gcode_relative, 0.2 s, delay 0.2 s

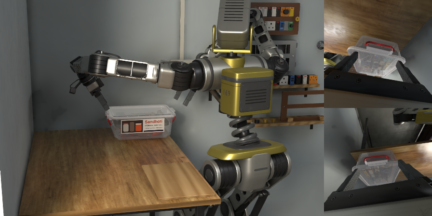R 357 50 154, 9 49 -87, -99 13 -3, 110. L 442 383 144, -12 -51 -85, 97 -24 0, 110. Base. Camera -1464 1024 594, 88 -42 -23, -43 -90 1

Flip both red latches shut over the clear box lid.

T1 G91 G1 X1.9 Y4.2 Z-24.1 A6.7 B-1.2 C-0.9 S109.9
T2 G91 G1 X-0.7 Y-0.2 Z-24.0 A-6.2 B1.4 C-0.1 S109.7
